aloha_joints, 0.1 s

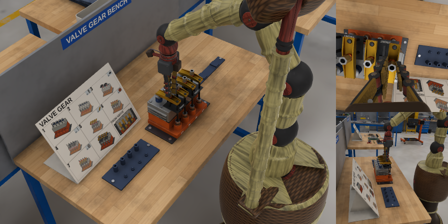R joints -6 -2 30 102 0 50 167, 507 51 231, 0 -1 -100, -33 94 -1, 16. Torso joints 190. Base. Camera -424 941 1451, 50 -47 -72, -70 -71 -2
[-0.109, -0.039, 0.525, 1.781, -0.007, 0.873, 2.919, 0.12, 0.190, 0.000, 0.000, 0.000]

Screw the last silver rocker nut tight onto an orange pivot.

[-0.107, -0.043, 0.525, 1.783, -0.001, 0.867, 2.918, 0.20, 0.190, 0.000, 0.000, 0.000]
